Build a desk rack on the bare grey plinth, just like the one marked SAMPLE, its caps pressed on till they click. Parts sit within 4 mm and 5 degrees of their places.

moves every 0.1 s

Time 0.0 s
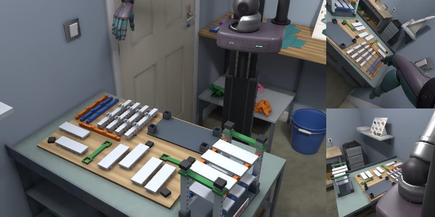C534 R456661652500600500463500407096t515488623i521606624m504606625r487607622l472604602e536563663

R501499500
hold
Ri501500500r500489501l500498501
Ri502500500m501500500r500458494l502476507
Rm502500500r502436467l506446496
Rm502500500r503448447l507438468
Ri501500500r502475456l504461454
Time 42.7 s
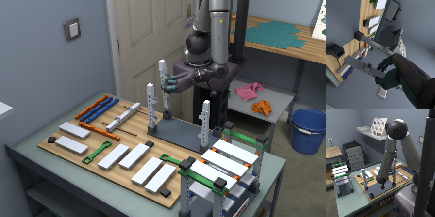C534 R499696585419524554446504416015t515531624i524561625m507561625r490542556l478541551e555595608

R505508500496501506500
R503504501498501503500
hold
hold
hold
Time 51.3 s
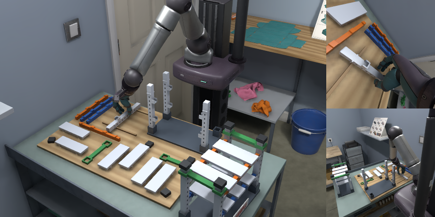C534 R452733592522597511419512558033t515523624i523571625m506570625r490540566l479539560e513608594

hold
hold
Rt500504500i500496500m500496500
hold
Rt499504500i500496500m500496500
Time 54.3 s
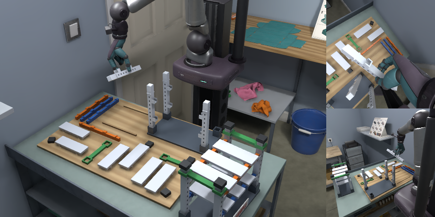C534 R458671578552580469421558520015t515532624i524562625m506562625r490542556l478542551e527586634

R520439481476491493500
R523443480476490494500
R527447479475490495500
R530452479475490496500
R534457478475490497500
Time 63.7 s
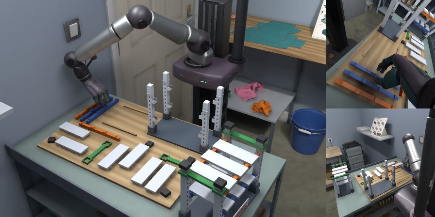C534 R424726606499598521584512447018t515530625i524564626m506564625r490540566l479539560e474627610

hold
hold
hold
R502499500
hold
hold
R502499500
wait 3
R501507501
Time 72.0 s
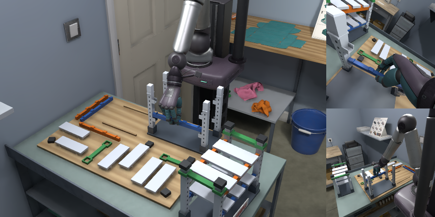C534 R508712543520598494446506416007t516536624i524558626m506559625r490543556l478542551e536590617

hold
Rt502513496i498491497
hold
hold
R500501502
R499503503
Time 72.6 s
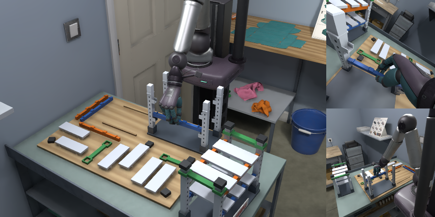C534 R508712543520598494445506417007t515536624i523558626m506559625r490543556l478542551e536590618

R500506503
R500508502
R500508501
R499506501499501501500
R499504501
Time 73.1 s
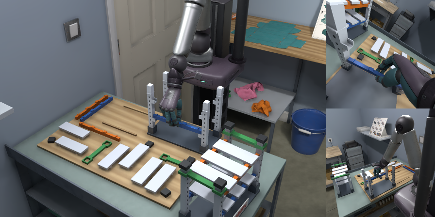C534 R508715544520598494445506417007t515536624i523558626m506559625r490543556l478542551e537591614

hold
R500500502500500500500
hold
hold
hold
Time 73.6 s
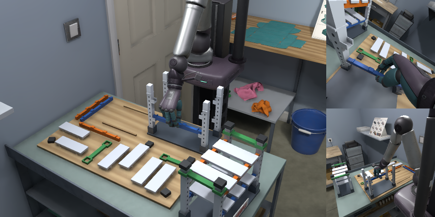C534 R508716544519598493444505417007t515536624i523558626m506559625r490543556l478542551e538591614

hold
R500502501
R500505501t501510497i499493498m500496499
Rt500503499i500498499m500499499
R500503502t500499500i500501500m500501500
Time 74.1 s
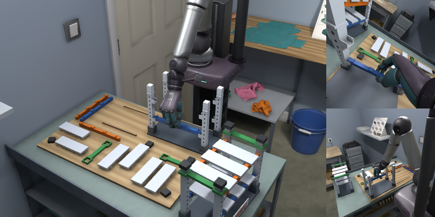C534 R508717543519598494444505417009t515535625i524558626m506559625r490543556l478542551e539592612

R500501502t500497500i500503500m500503500
Rt500495500i500505500m500505500
Rt500493500i500509499m500508500r500498504l501498503
Rt500495500i500506499m500504500r500499504l501497504
Ri500503500r500498507l500499504
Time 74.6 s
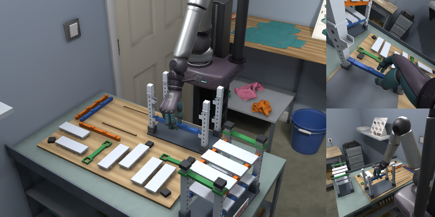C534 R508717544519598493444505417023t515528625i524567625m506566625r490541559l479540554e540592611

R499498502r500500504l501498503
R498491502i500499500m501500500r500500504l501498503
R495481502499501500500t500502500m501500500r500499504l501499504
R491469501497504503500t501507499i500497499m500498499r500499502e483487537
R487463500496507505500t500501500i500499500m500499500r500499502l500501502e485487542
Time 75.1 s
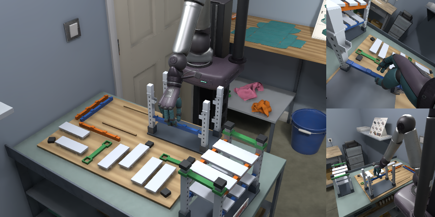C534 R507712544518598492443504418018t515531624i524565625m506565625r490540565l479539559e536590617

R487467499495509507500t500504499i500497500m500497500r499500500e486490537
R488474497494509507500t500499500i500501500m500501500r500500501e488494527
R489480495494509507500t500499500i500499500m500499500e491497518
R490483494493508507500e495498511
R487483493493510507500
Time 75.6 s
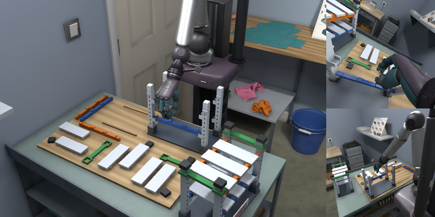C534 R503703542509598484434494425018t515531624i524564625m506564625r490540566l479539560e532587627

R479480492493514509500
R469476489493518511500
R459475487495521512500
R450476487497523512500
R442480490499525511500
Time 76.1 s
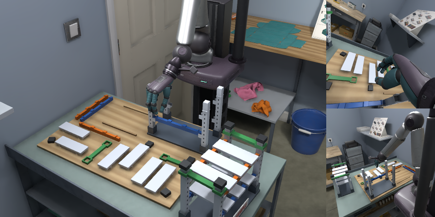C534 R488694536489597476420477445018t515531624i524563625m506563625r490540566l479539560e532588626

R436484495501525510500
R431489503503526509500
R429494513504526507500
R430499523504525505500
R432505533504525503500
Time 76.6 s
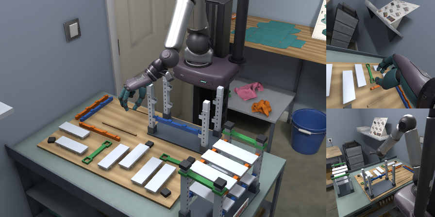C534 R464691538474595486409470470018t515531624i524563625m506563625r490540566l479539560e528591617

R436510541504524501500
R441514548504524499500
R447518553503523498500
R452521557503522497500
R456524560503521496500
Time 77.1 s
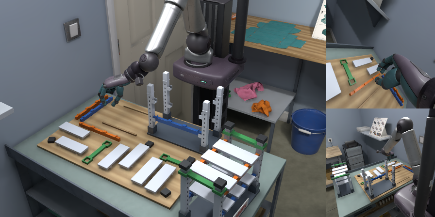C534 R439697557472596500404472501018t515531624i524563625m506563625r490540566l479539560e520594612

R460527561503521495500
R463529563503521494500
R466531563503521493500
R468533564503521493500
R470535563504521492500
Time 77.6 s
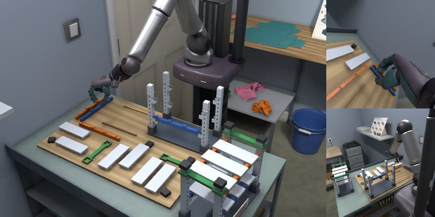C534 R425709581482598511406480527018t515531624i524563625m506563625r490540566l479539560e510599609

R472537563504521492500
R474537559505521492500
R477535555505519493500e464525494
R481530545504516494500e469523495
R487522534503512495500
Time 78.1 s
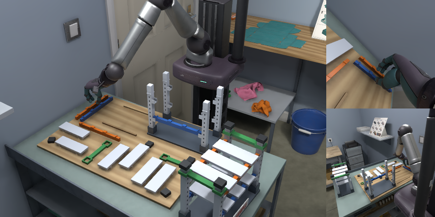C534 R417722601495598519413486547018t515531624i524563625m506563625r490540566l479539560e496607607

R492514523
R496508513501504498500
R498504507
hold
hold
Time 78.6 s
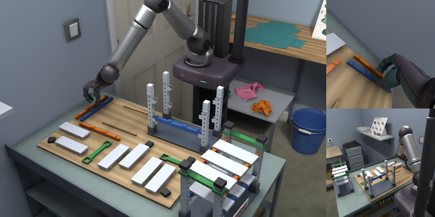C534 R414726607499598521416488553018t515531624i524563625m506563625r490540566l479539560e492610607

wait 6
R501507500
R501515500
R501523500
R501526501
R501525501
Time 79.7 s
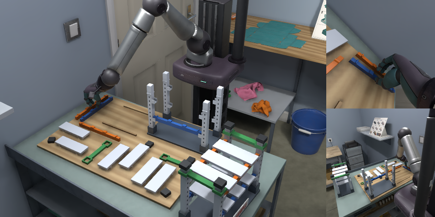C534 R414731607499598521416488553018t515531624i524563625m506563625r490540566l479539560e490614605

R501521501
R501514501
hold
hold
hold
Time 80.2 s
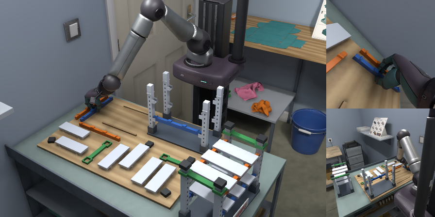C534 R415737606499598521416488553017t515531624i524562625m506563625r490540566l479539560e488617603

Ri500502500
Rt500504500i500497500m500496500
hold
Rt500504500m500496500
Rt500504500i500496500m500495500
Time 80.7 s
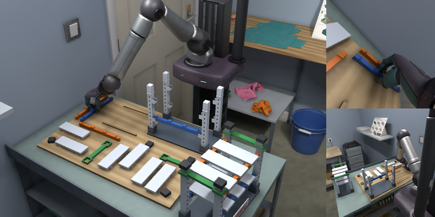C534 R415737607499598521416488553011t515534624i524560625m506560625r490540566l479539560e488617603

Rt500499500i500496500
Ri500498500m500501500
Rt500505499m500499499r500500499
Rt501512497i499498499m500497498r500500497l500500498
R501498500t501515496i499496498m500494498l501500497
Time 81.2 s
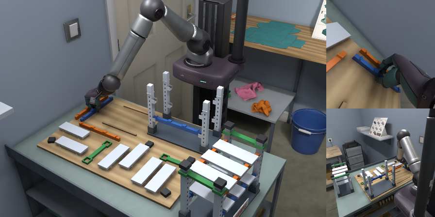C534 R415737607499598521416488553009t515535624i524559626m506559625r490540565l479539559e488617603

R501491500t501512496i499495498m499494497r500500497
R502481500t501512496i499493498m499492497r500500497l501501497
R506467498501498501500r500500497
R511456494501495502500m500493497r500500497l500500498e527471511
R520447488502491503500r500500497l500500498e538464512
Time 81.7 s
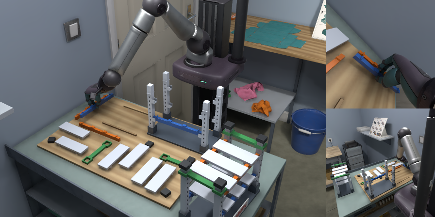C534 R416730606498598521415487552007t515536624i524558625m506558625r490540561l479540555e491612605

R529442482502486504500
R536440477503483505500r500501497l500501498
R540441475503482505500
R543443474503482504500
R544444473502482503500r499501499l500501498
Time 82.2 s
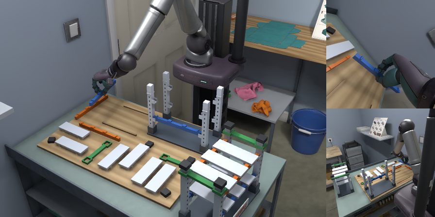C534 R426709599489597523408481535007t515536624i524558625m507558625r490541557l479541552e510597613

R546446473502481503500
R547447473502481502500
R549450471501481502500r500502499
R550452471501481501500
R552455469500481501500
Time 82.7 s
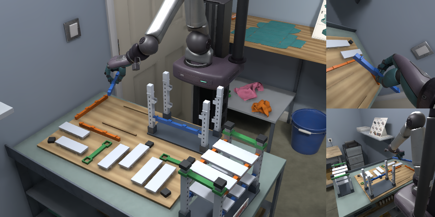C534 R444689588480596521403477511007t515536624i524558625m507558625r490542556l478542551e528587629

R554457470501480500500
R556461469500479500500
R558466469500478500500
R561473468500477500500
R562479468500476500500
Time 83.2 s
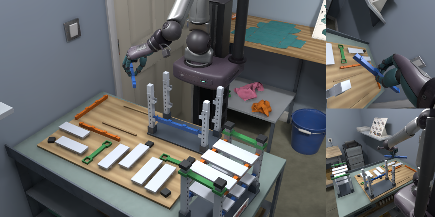C534 R467673574473595514405476481007t515536624i524558625m507558625r490543556l478542551e539585645

R563489470500475500500
R562498472500474500500
R561510475500474500500
R560520478501474500500
R558532482501474500500
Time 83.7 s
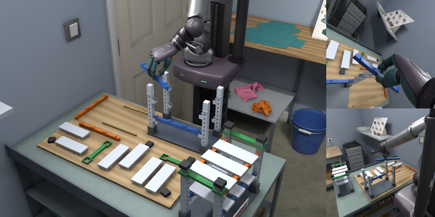C534 R491673563469595505417476450007t515536624i524558625m507558625r490543556l478542551e542585652

R555541486502475499500
R552550491502476498500
R548555496503478497500
R544559500503480496500
R541560503503482496500
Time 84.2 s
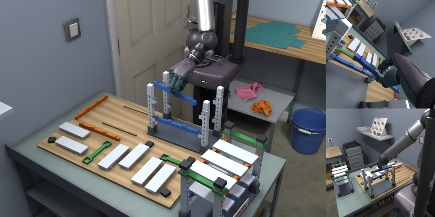C534 R511691559470595499436479427007t515536624i524558625m507558625r490543556l478542551e539585645

R536557505503485495500
R531551506502488495500
R523539505502491496500
R516527504501493497500
R509515503
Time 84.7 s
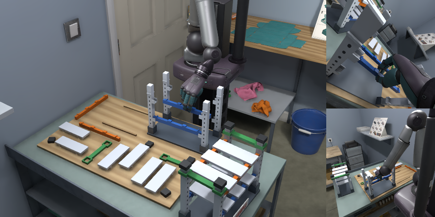C534 R523709560475597498447484416007t515536624i524558625m507558625r490543556l478542551e536587629

hold
R502503502
hold
hold
hold
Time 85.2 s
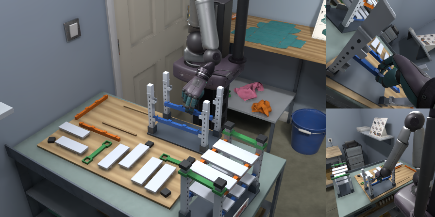C534 R524712560476597497449485415007t515536624i524558625m507558625r490543556l478542551e536587627

hold
R499499501
R499499502
R501499505503498498500
R504498509505495497500
R507499512505494498500
R510499512503494499500
R510500510501498499500
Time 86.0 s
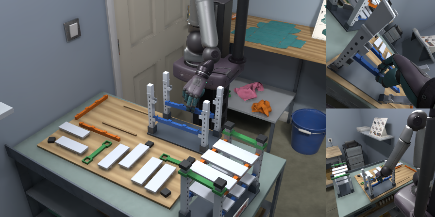C534 R525711563478598500452490413007t515536624i524558625m507558625r490543556l478542551e536586631

R509500508500501499500
R506500507500505500500
R504500507500506500500
R502501506500505500500
R500500505500504500500
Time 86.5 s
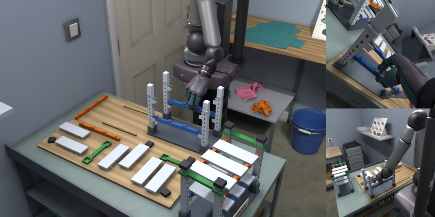C534 R528712566479598502449490414007t515536624i524558625m507558625r490543556l478542551e537586631

hold
hold
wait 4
R499500501
hold
hold
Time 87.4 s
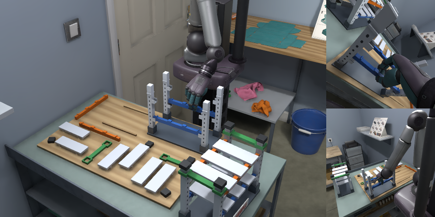C534 R528712566479598502448490415007t515536624i524558625m507558625r490543556l478542551e537586631

hold
R499501501
R498503501
R498506501
R499508502
R499508502
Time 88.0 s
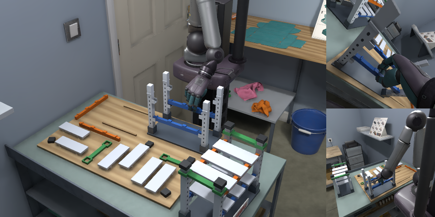C534 R528714566479598502448490415007t515536624i524558625m507558625r490543556l478542551e537587628

R500507501
hold
R500502501
hold
hold
R499502502
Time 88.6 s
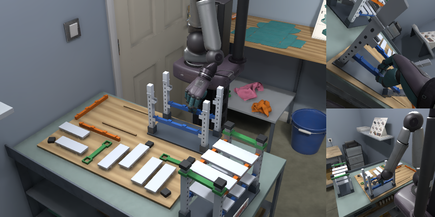C534 R528715566479598502448490415007t515536624i524558625m507558625r490543556l478542551e536587625

R499505501500500499500t501509497i499495498m499495498
R499505501t500503499i500498499m500498499
Rt500499500i500501500m500501500
R500501501t500497500i500504500m500504500
Rt500496500i500505500m500505500
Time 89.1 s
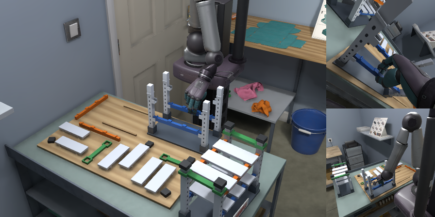C534 R528717566479598502448491415011t515533624i524559625m506559625r490543556l478542551e536588624

Rt500493500i500507500m500507500r500498504l500499504
Rt500495500i500505500m500505500r500499503l500499503
Rt500498500r500498507l501498506
R500498501r500500504l500499503
R501491501r500500504
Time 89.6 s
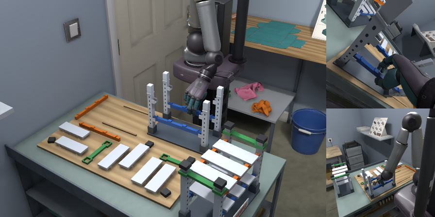C534 R528717566479598502448491415023t515528624i524566625m506566625r490541561l479540555e536588624

R500481498500499500500t500494500i500505500m500506500r500500502l500500502
R494470491498497501500t500482500i500517500m500518500r500500502
R485462481497494501500t500482500i500518500
R471462470495492501500m500512500r500500502l501500502
R458465462493491501500i500505500r500499501
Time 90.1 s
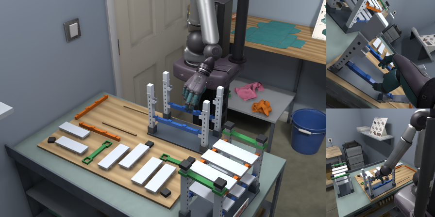C534 R526708563479598500451489414055t515512625i524582625m506582625r490541565l478539558e537585636

R447472460492492501500r500499501
R440477460492494501500
R435481464493496501500
R432485466493498501500
R429488470
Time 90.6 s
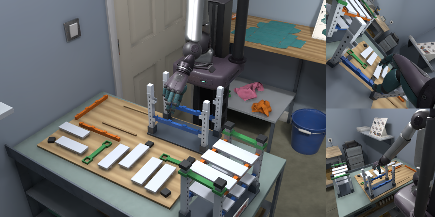C534 R503698545478597488459480411060t515509624i524585625m506584625r490540566l479539559e534586634

R428491473495501500500
R426494477
R426497480497503500500
R424501483499503499500
R424504486500504499500
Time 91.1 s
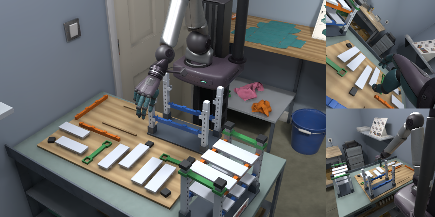C534 R478696536479596484457476413060t515509624i524585625m506584625r490540566l479539559e521589625

R423507490501504499500
R423510494502504499500
R424514498504504498500
R425518502505504498500
R426522505506504497500
